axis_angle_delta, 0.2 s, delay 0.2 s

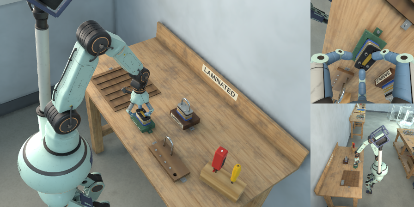R 345 90 76, 2 -7 -100, 97 24 0, 50, tips 0 -33 134, 28 16 134, -29 16 134. Base. Camera -16 -995 1317, 26 65 -71, 94 -33 5

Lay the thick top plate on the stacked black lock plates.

position: 1.1 5.9 0.9; gripper: 7.6; thumb: 0.0 -1.3 1.2; index: 1.2 0.7 1.2; middle: -1.1 0.7 1.2
